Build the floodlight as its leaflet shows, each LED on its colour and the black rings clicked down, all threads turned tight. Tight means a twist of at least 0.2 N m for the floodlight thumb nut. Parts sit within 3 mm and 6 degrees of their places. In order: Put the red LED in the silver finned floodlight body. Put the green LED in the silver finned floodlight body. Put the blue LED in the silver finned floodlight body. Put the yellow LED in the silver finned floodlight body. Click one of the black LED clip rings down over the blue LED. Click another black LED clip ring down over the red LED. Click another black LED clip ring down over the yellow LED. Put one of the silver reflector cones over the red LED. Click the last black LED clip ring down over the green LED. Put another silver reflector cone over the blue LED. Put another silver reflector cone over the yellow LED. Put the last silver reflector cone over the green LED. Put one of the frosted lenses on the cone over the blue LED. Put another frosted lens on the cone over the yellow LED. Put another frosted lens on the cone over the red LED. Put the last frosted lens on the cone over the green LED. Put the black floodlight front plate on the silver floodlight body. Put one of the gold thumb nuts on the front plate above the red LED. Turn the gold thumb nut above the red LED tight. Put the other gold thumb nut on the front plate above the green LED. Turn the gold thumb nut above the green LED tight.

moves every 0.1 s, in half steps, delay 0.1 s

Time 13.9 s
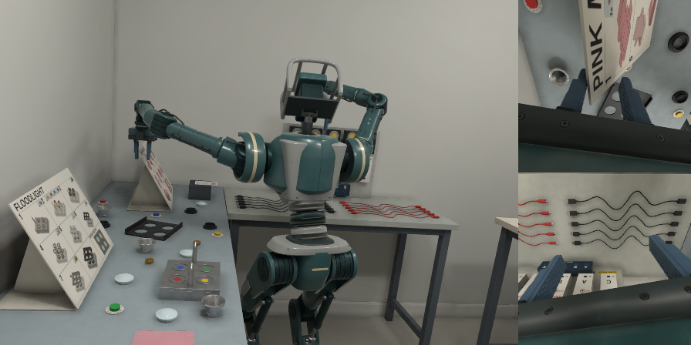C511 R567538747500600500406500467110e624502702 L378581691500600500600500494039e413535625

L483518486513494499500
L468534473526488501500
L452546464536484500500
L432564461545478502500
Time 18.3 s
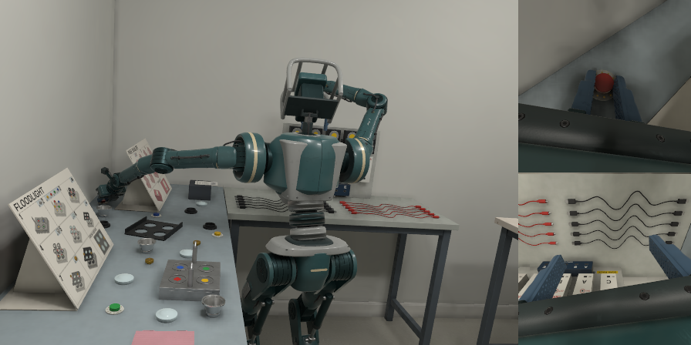C511 R567538747500600500406500467110e624502702 L331635708444562555571500571024e413568634

L523420460508516506500
L532410447510520507500
L537404446512522508500
L541398448513522509500
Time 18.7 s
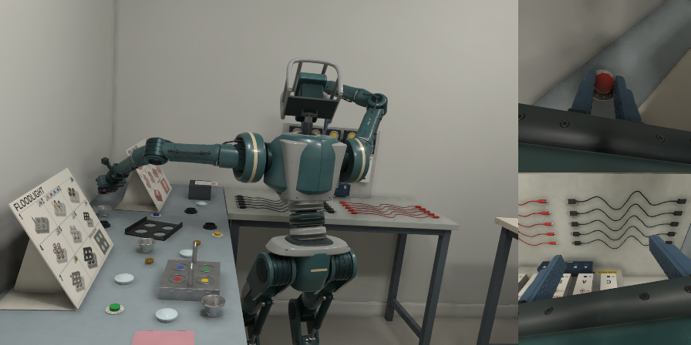C511 R567538746500600500406500467110e624502702 L334621701448558563577500564024e410557617

L542394449513522509500
L546392454512520508500
L548392462508518506500
L550390473507512505500
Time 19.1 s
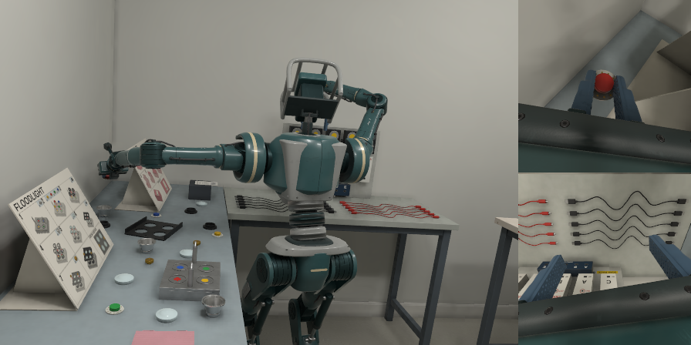C511 R567538746500600500406500467110e624502702 L343600690455549574585499552024e414558592

L553390483505508503500
L560394497502502501500
L564402510498498499500
L573414521495494497500
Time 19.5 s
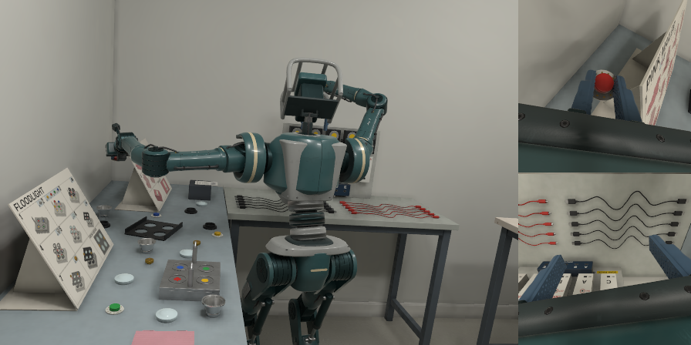C511 R567538746501600500406500467110e624502702 L354578687458546578588500548024e418561581

L583428523493492495500
L597456525491492496500
L605488524489492495500
L610520524490494493500
